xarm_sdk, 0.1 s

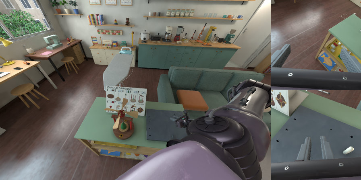R 278 -533 166, 74 -6 -67, -9 -100 0, 20. L 240 397 347, 83 -2 -56, 7 -99 13, 110. Base. Head -34 43. Camera 136 -32 873, 60 -42 -69, -56 -83 1
right.set_servo_cartesian([278.2, -533.3, 165.7, -179.9, -47.7, -5.1])
right.set_gripper_position(156)
left.set_servo_cartesian([240.2, 396.8, 346.9, 166.7, -55.1, 14.9])
left.set_gripper_position(850)
base.move(0.0, 0.0, 0.0)
head.move(-34.2, 43.1)

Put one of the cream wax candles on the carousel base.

right.set_servo_cartesian([256.4, -573.7, 133.8, -180.2, -50.4, -11.3])
left.set_servo_cartesian([239.8, 397.2, 346.9, 166.7, -55.1, 14.9])
base.move(0.0, 0.1, 0.0)
head.move(-34.0, 43.1)
